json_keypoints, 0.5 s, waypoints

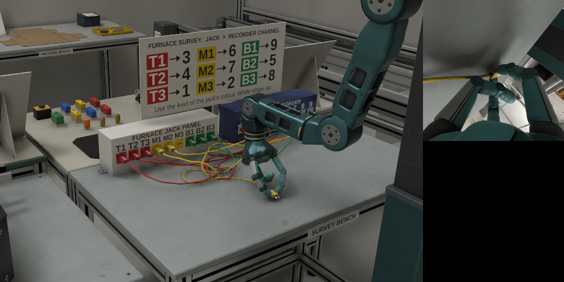R 308 101 17, -69 10 -72, -71 10 69, 25, tips 0 29 107, 14 8 150, -15 9 150. Base. Camera -703 1017 730, 76 -53 -39, -56 -82 3
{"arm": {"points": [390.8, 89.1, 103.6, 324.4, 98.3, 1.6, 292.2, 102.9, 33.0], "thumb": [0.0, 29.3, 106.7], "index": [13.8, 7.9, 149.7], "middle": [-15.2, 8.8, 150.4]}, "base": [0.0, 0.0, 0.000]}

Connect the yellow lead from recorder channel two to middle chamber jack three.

{"arm": {"points": [403.3, 74.5, 156.6, 337.5, 101.3, 58.7, 316.5, 108.9, 79.7], "thumb": [0.0, 28.9, 106.0], "index": [-0.9, -0.8, 140.9], "middle": [-0.4, -0.1, 141.6]}, "base": [0.2, 0.0, 0.000]}
